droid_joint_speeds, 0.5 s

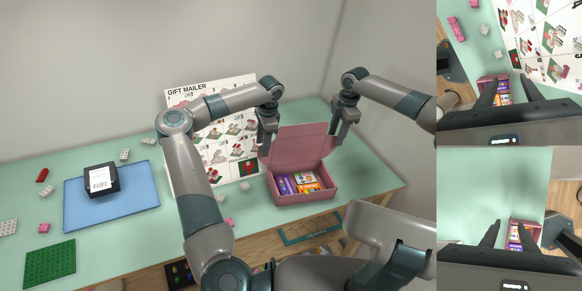R joints 108 14 -110 61 113 -86 -64, 747 -107 185, -1 0 -100, -96 -29 1, 50. L joints 105 31 -97 88 102 -92 -16, 661 174 184, -1 1 -100, 95 30 0, 62. Torso joints 602. Base. Camera -167 222 987, 71 10 -70, 13 -99 -1

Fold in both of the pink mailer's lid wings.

[-0.01, -0.01, 0.00, -0.01, 0.00, 0.00, 0.00, 0.61, 0.00, 0.00, 0.00, -0.01, 0.00, 0.00, -0.01, 0.51, -0.001, 0.000, 0.000, 0.000]
